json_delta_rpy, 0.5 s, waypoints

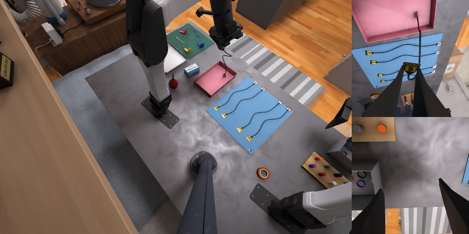R 399 -296 955, -2 5 -100, -5 100 5, 75. L 368 233 1053, 17 -39 -91, 88 -36 31, 18. Camera -116 40 1462, 30 27 -91, 67 -74 0

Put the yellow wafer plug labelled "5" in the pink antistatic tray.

{"right": {"position": {"x": 0.0, "y": 0.1, "z": 0.0}}, "left": {"position": {"x": -58.8, "y": 4.3, "z": -72.6}, "rotation": {"roll": 2.7, "pitch": 13.2, "yaw": 2.4}, "grip": 0.22}}
